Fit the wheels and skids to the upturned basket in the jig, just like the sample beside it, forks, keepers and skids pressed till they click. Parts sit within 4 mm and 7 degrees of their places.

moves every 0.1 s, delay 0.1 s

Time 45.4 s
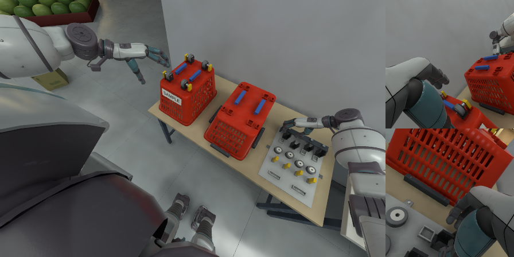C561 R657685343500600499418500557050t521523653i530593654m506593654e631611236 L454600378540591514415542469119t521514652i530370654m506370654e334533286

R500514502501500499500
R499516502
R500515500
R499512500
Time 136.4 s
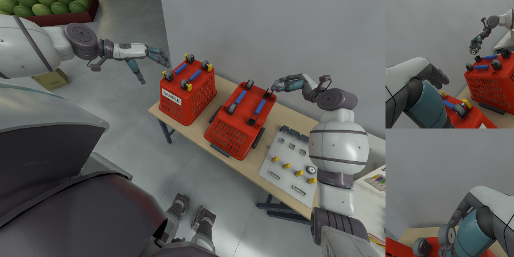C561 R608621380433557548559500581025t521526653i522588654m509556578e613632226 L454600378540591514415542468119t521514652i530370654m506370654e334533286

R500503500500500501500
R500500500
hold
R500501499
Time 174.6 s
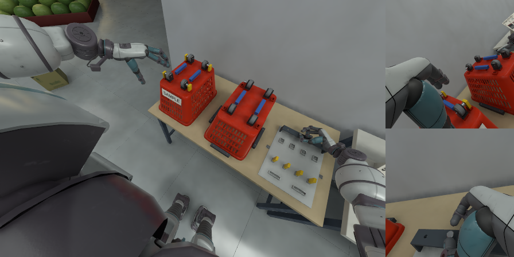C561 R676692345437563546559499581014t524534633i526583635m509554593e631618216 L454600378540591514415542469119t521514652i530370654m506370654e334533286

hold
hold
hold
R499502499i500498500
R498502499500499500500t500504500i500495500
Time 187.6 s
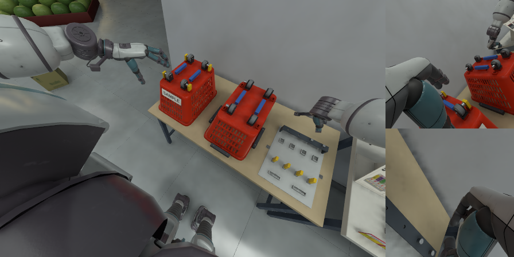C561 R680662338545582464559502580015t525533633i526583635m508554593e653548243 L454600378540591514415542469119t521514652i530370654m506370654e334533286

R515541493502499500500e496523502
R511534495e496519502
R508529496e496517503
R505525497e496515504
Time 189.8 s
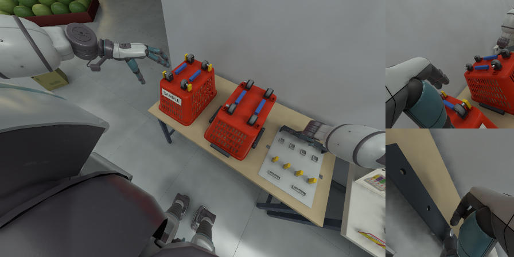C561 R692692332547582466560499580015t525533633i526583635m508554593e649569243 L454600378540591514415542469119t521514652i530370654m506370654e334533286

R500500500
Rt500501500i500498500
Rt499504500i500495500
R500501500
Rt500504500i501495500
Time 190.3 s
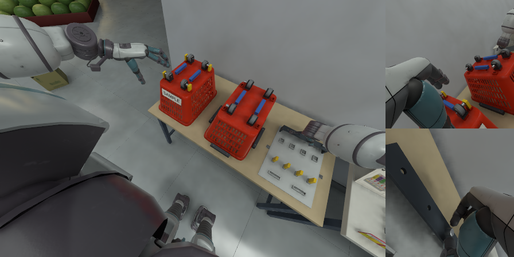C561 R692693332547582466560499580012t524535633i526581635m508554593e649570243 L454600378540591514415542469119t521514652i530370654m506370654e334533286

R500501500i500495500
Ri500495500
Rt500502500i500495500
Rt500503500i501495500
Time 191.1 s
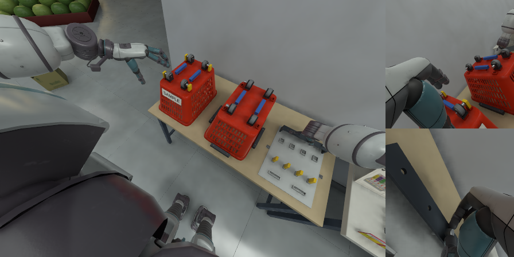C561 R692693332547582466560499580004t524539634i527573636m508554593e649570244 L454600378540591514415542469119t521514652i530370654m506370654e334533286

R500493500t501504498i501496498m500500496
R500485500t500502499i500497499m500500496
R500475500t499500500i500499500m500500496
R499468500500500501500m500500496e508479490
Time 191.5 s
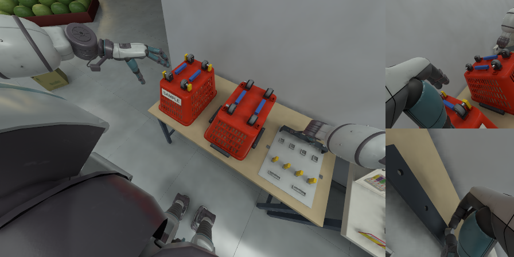C561 R692691332547582466560499580002t525540632i527572635m508554588e650568242 L454600378540591514415542468119t521514652i530370654m506370654e334533286

R497459502501501505500t500501500m500501497e511473486
R493454503503502509500t500503499i500497499e512470481
R490455504505503513500t501504499e512473477
R489458506507503516500i501496499m500500498e510476476
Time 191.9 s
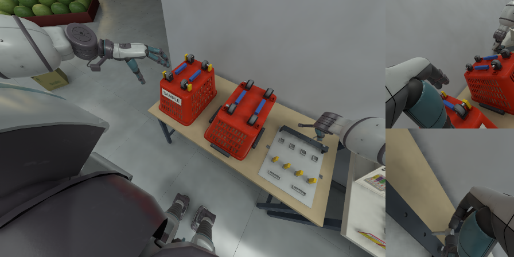C561 R691674332541585468561501580004t524539633i527572635m508555583e655558236 L454600378540591514415542468119t521514652i530370654m506370654e334533286

R486463507507504519500t501505498i501496498m500500497e508480478
R484465508507504519500i501495498e507483479
R483467509508504519500t501505498m500501498e506487481
R481469509508504519500e504489483
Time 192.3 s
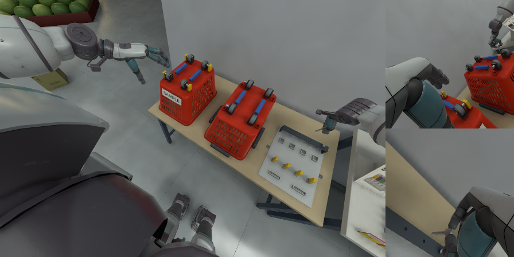C561 R684658336518595476563508577003t524540633i527572635m508555580e658549227 L454600378540591514415542469119t521514652i530370654m506370654e334533286

R480469510508504519500t501506498i501494497
R478471511508504519500
R477475511507504519500
R476476513507503519500
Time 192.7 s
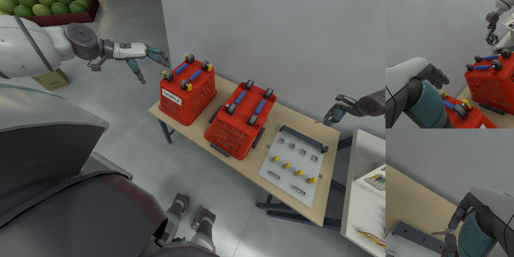C561 R674646341491599487565516575003t524540633i527572635m508556579e660546220 L454600378540591514415542469119t521514652i530370654m506370654e334533287

R475477513508503519500
R473480513508504519500e501500494
R472482514508504519500
R471484515508504519500
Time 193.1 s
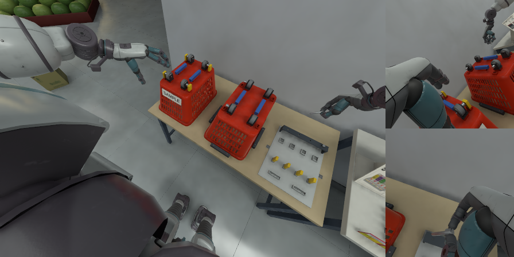C561 R663636346466594498563524574003t524540633i527572635m508556579e660545217 L454600378540591514415542469119t521514652i530370654m506370654e334533286

R470488516508504519500
R470491517508504519500
R469495517508503520500e499513503
R469498518508503520500
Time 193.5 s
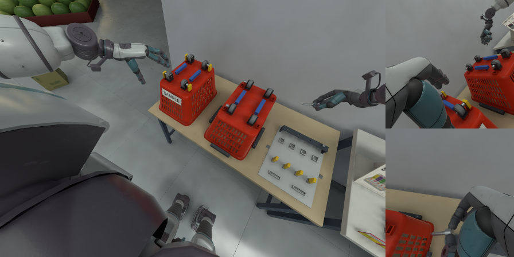C561 R649630353443581511560532573003t524540633i527572635m508556579e660549216 L454600378540591514415542469119t521514652i530370654m506370654e334533287

R469501519508504519500
R469505519507504518500
R469511519506503516500
R470514518506503513500
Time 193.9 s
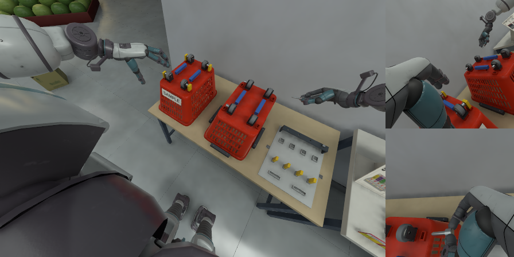C561 R635629361425562521554540575003t524540633i527572635m508556579e659556218 L454600378540591514415542469119t521514652i530370654m506370654e334533286

R473515517504502509500e494519512
R478515514502502506500e495513513
R484512511501501503500t501505499i501495498e496509512
R488511508t500503500i500497499e497506509
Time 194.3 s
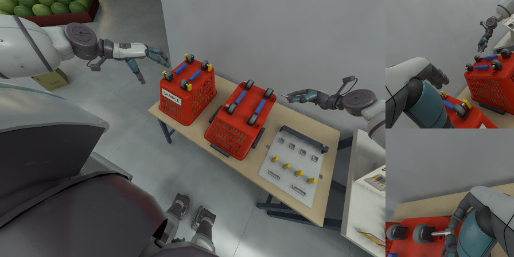C561 R624634369417550526550543575003t524540633i527572635m508556579e656564224 L454600378540591514415542469119t521514652i530370654m506370654e334533286

R494505505t500502500m500499502e498502505
Rm500499503
Rt501503499
Rm500500502
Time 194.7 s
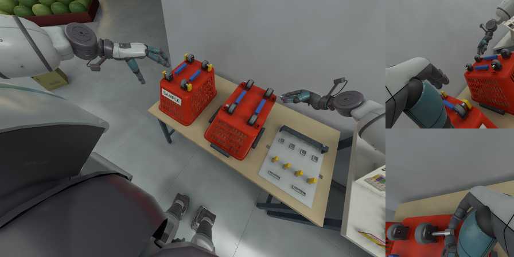C561 R621637371417549527550543575003t524540634i527572636m508555581e656566226 L454600378540591514415542469119t521514652i530370654m506370654e334533286

R499500500500501500500
R498501501500504501500
R496502503501507501500
R495502503
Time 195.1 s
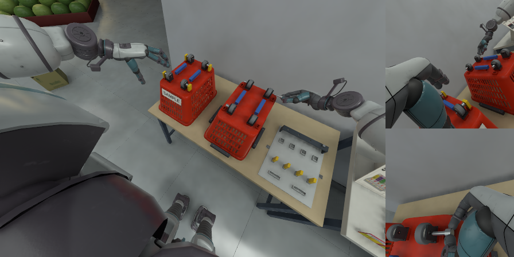C561 R620637371417549528551543575003t524540634i527572636m508555583e656565226 L454600378540591514415542469119t521514652i530370654m506370654e334533286

R495500503500502500500
R496501502
R496501502
R497501501
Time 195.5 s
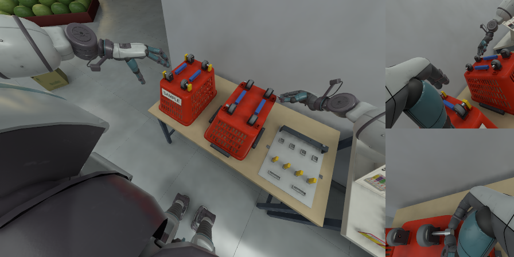C561 R618637372419548533555543572003t524540634i527572636m508555583e656564227 L454600378540591514415542469119t521514652i530370654m506370654e334533286

hold
R500500500
hold
hold
R498500501
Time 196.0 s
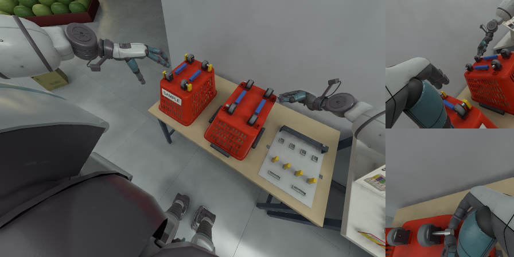C561 R618638373419548533555543572003t524540634i527572636m508555583e656564227 L454600378540591514415542469119t521514652i530370654m506370654e334533286

R496500502
R494500504
R493499506
R493499507
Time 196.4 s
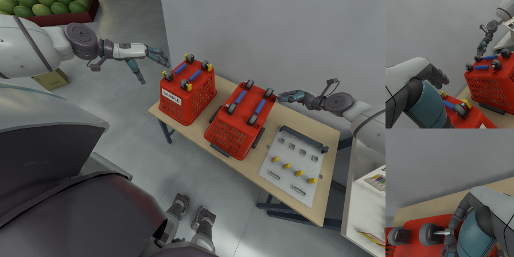C561 R616638374419548533554543572003t524540634i527572636m508555583e655564228 L454600378540591514415542469119t521514652i530370654m506370654e334533286

R492499507
R493499506
R493499505e499496507
R496500504e499496505
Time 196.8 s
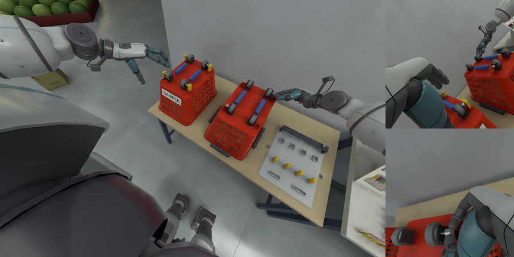C561 R613638376419548533554543572003t524540634i527572636m508555583e655564231 L454600378540591514415542469119t521514652i530370654m506370654e334533286

R497500502e499498503
Re500500501
hold
hold
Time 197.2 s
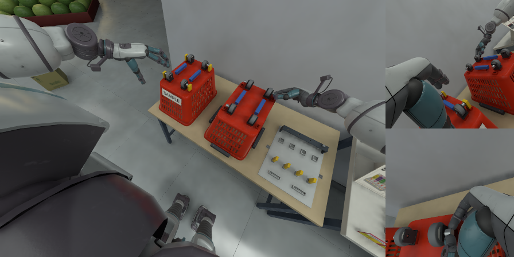C561 R612638378419548533554543572003t524540634i527572636m508555583e655563233 L454600378540591514415542469119t521514652i530370654m506370654e334533286

hold
hold
hold
hold
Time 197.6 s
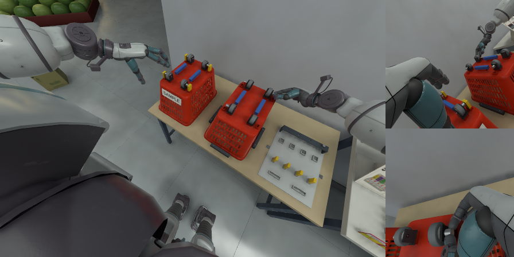C561 R612637377419548533555543572003t524540634i527572636m508555583e655563233 L454600378540591514415542469119t521514652i530370654m506370654e334533286

Rt500502499i500499499
R501500500t501500500i500499500
Rt500499500i500501500
Rt500499500
Rt500499500i500501500
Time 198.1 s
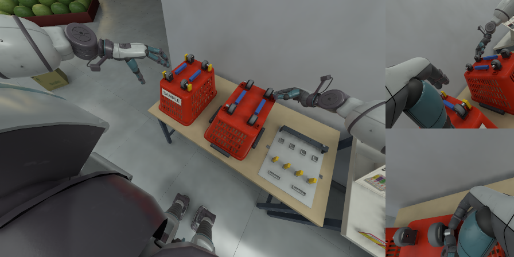C561 R612637377419548533555543572004t525539634i527573636m508555583e655563233 L454600378540591514415542469119t521514652i530370654m506370654e334533286

Rt500498500i500501500
Rt500495500i499505500
Rt500493500i499510499m500499505
Rt500494500i499509499m500500507
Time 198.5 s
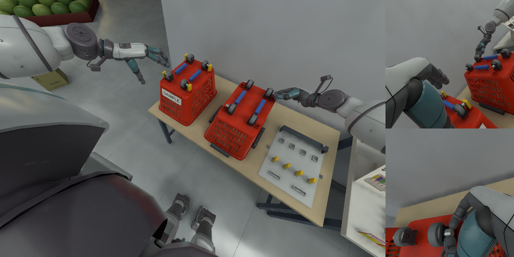C561 R612637377419548533555543572008t524536634i527575636m508555583e655563233 L454600378540591514415542469119t521514652i530370654m506370654e334533286

Rt500498500m500500507
R501500499t500502500i500501500m500500505
R504498496i500499500
R509495493
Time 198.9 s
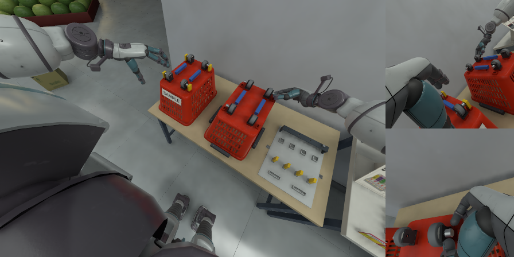C561 R612637377419548533555543572017t524532634i526584635m508555591e655563232 L454600378540591514415542469119t521514652i530370654m506370654e334533286

R516491488m500500501
R521488484499499499500
R527485481498499496500e507485481
R532483479497498492500e507478482
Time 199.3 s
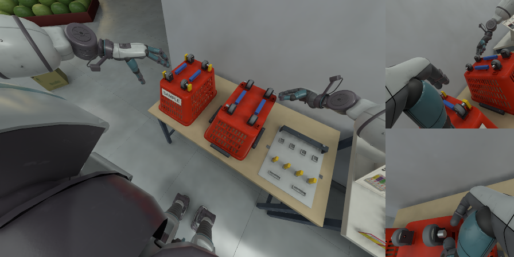C561 R618634372419549532555543572014t524534634i526583635m508554593e656562227 L454600378540591514415542469119t521514652i530370654m506370654e334533286

R535482477494497488500
R535483476492496485500
R536485477492495483500
R537487478492495483500
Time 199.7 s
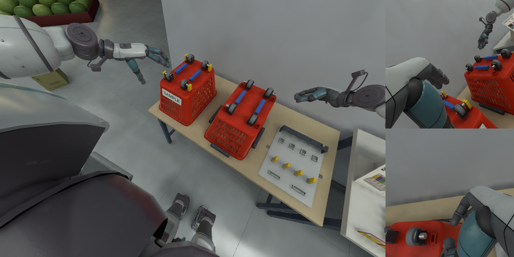C561 R633628363427563526559539571014t524534634i526583635m508554593e659552219 L454600378540591514415542469119t521514652i530370654m506370654e334533287

R537490479492495483500e503479492
R537492479492495483500e502480493
R538496479492495483500e501484494
R538498480492496482500e501487496
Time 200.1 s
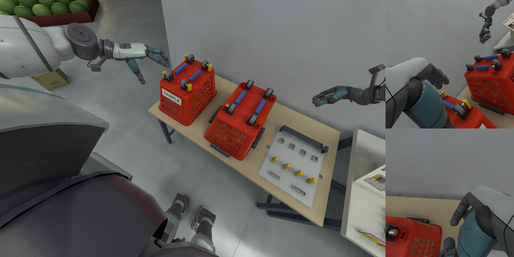C561 R649624353443581514562532571014t524534634i526583635m508554593e661544215 L454600378540591514415542468119t521514652i530370654m506370654e334533286

R537504480491496482500e501490498
R537508481491496483500e500493499
R537512483492495483500e500495500
R535516483492495482500e500496502
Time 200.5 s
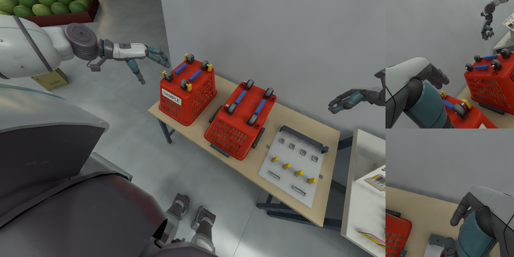C561 R665626344463593501565525571014t524534634i526583635m508554593e661540213 L454600378540591514415542469119t521514652i530370654m506370654e334533286

R532525483492496482500e500500505
R530525486492496482500
R527529487492496483500
R525534488492496483500
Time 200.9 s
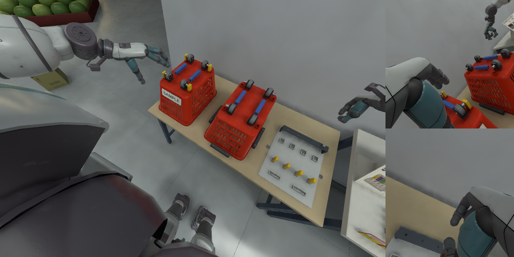C561 R679633337484598490566518573014t524534634i526583635m508554593e661539214 L454600378540591514415542469119t521514652i530370654m506370654e334533286

R522537489492496482500
R520540490492495482500e497511517
R517542491492495482500e496513519
R515543492493496482500e495517521
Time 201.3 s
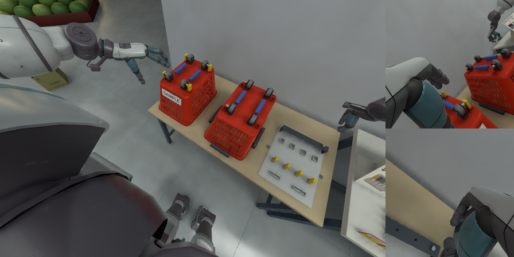C561 R691649331512597477565510576014t524534634i526583635m508554593e660543219 L454600378540591514415542469119t521514652i530370654m506370654e334533286

R513545492493496483500e494521523
R511545493493496484500e493523523
R509543494494496486500e492524522
R508540495496497490500e492524519
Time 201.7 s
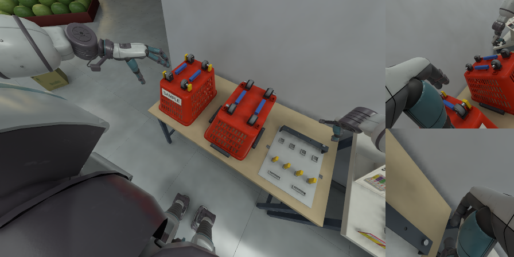C561 R699666327535588469562503579014t524534634i526583635m508554593e658551228 L454600378540591514415542468119t521514652i530370654m506370654e334533286

R507534496498498493500e493520514
R505529496499499496500
R504524497
R503517498
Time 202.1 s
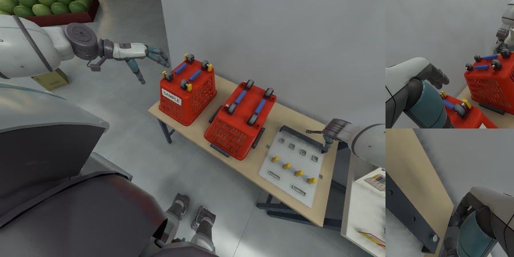C561 R702680324545582466560500580014t524534634i526583635m508554593e655559234 L454600378540591514415542468119t521514652i530370654m506370654e334533286

R501511498
hold
hold
hold
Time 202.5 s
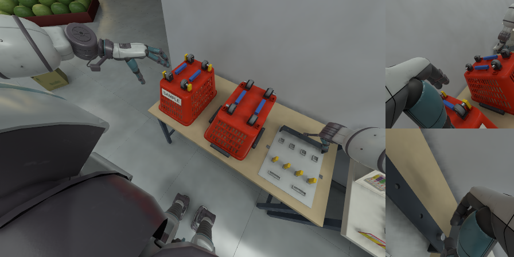C561 R703685324546582466560500580014t524534634i526583635m508554593e654563235 L454600378540591514415542469119t521514652i530370654m506370654e334533286

R501503499
R503505499
R504509498500500499500
R505510497
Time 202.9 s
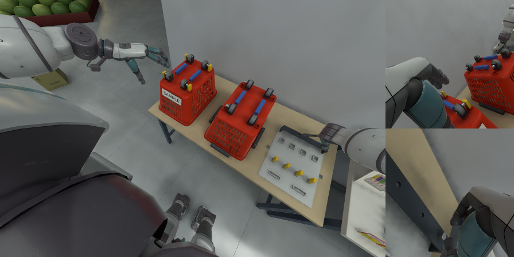C561 R704686324546582466560500580014t524534634i526583635m508554593e654563235 L454600378540591514415542469119t521514652i530370654m506370654e334533286

R505513496
R505512497
R503510497e497504504
R502506498
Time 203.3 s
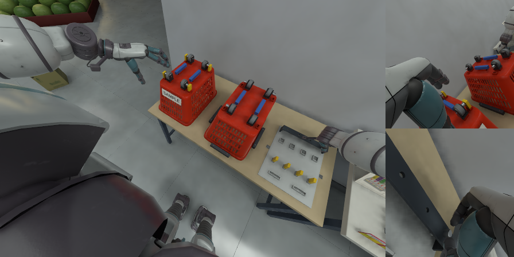C561 R706692322546582466560500580014t524534634i526583635m508554593e653567236 L454600378540591514415542469119t521514652i530370654m506370654e334533286

R502502499
hold
hold
R500500500
Rt500501500i500498500
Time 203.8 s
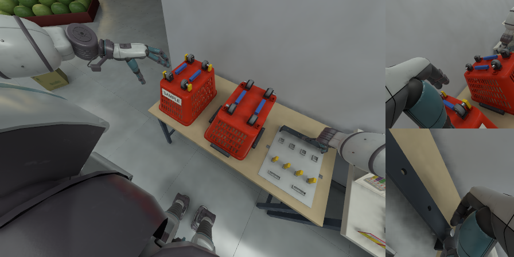C561 R707693322547582466560499580014t524534634i526583635m508554593e652567237 L454600378540591514415542469119t521514652i530370654m506370654e334533287

R500501500500501500500t500504499i501495500
R501501500
Rt500503500i501495500
Ri500495500
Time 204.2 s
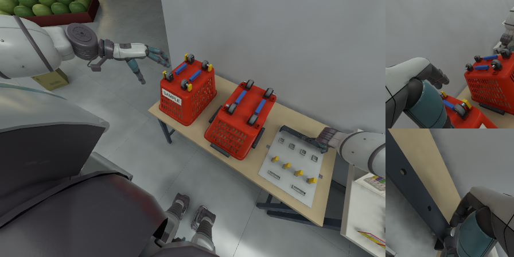C561 R707693322546582466560499580009t524537633i526579635m508554593e652568237 L454600378540591514415542469119t521514652i530370654m506370654e334533287

Rt499502500i500495500
Rt499502500i500495500
Rt500504500i501495500
Rt500500499i500499500
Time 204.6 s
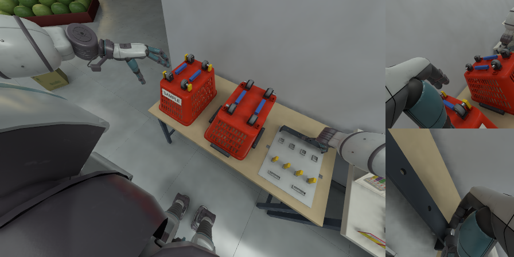C561 R707693322546582466560499580004t524539633i527573635m508554593e652568237 L454600378540591514415542469119t521514652i530370654m506370654e334533287

Rt500502499i500499499m500500498
Rt501504498i501497498m500499496
R500500500t501505498i501496498
R500494500i501495498m500500496
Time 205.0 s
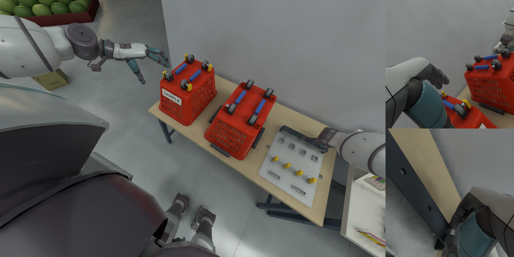C561 R707693322546582466560499580003t524540633i527572635m508554591e652568237 L454600378540591514415542468119t521514652i530370654m506370654e334533287

R500486500i500496499m500500496
R500475500t500502500i500498500m500500496
R499468500m500500496e508479489
R496460500501501502500m500501497e510473484
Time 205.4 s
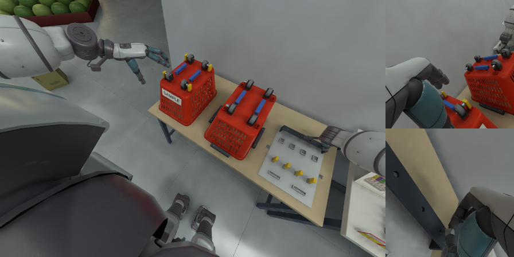C561 R707688322546582466560499580002t524540633i527572635m508554586e654565235 L454600378540591514415542469119t521514652i530370654m506370654e334533286

R491455499502501505500t500503499e511470477
R484452497504502510500i501497498e512469470
R477452496506503514500t501504498i501496498m500500499e510470465
R471457495507504517500m500501498e508475464
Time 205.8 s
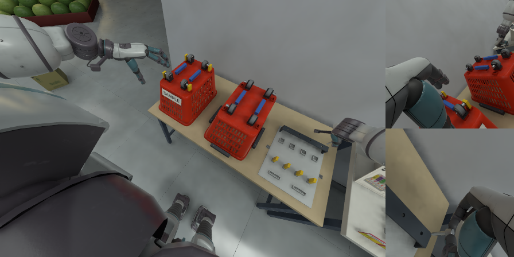C561 R702670321540586468561500579003t524540633i527572636m508555583e658552225 L454600378540591514415542469119t521514652i530370654m506370654e334533286

R468460495507504518500t501505498i501495498m500501497e506479465
R465467495507504519500e505484467
R464468496508504519500m500500498
R462471495508504519500t500506498i500494497
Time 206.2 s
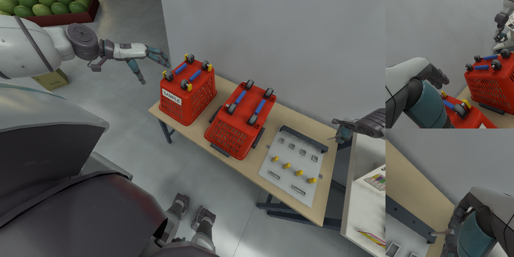C561 R688654320517596477564507576003t524540633i528572635m508556580e661544211 L454600378540591514415542469119t521514652i530370654m506370654e334533287

R461472495508504519500
R459475495507504519500
R458477496507504519500e499495476
R457480496508504519500e499496477
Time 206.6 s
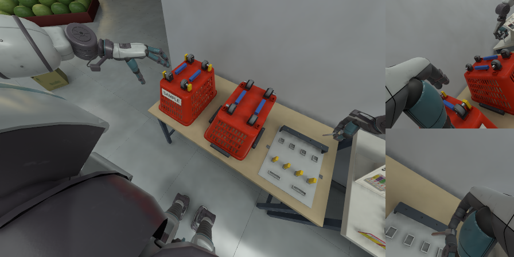C561 R673644318494599487566514574002t524541633i527571635m508556579e661541197 L454600378540591514415542469119t521514652i530370654m506370654e334533286

R456482497508504519500
R455486496507503519500
R455485498508503519500
R454488498508504520500
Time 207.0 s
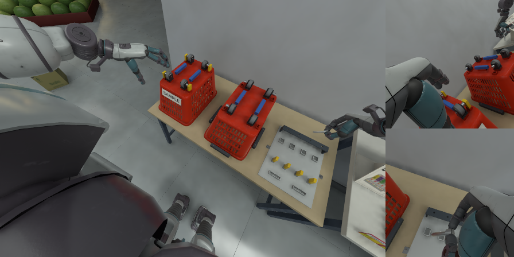C561 R651634316466594500565524573002t523541633i527571635m508556579e661540188 L454600378540591514415542469119t521514652i530370654m506370654e334533286

R453491498508504520500
R452492499508504519500e498502488
R452495500508504519500
R451498502508503519500
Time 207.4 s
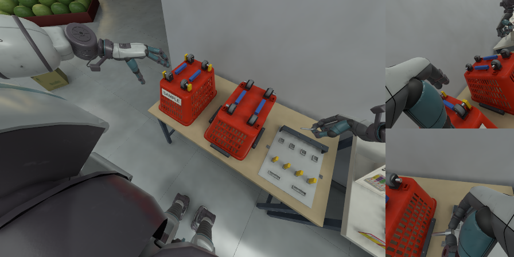C561 R630629316443581512561532572002t523541633i527571635m508556579e660542181 L454600378540591514415542469119t521514652i530370654m506370654e334533286

R451502503507503519500
R451505506507504518500
R452508507507504517500
R456511509506502514500e502510517
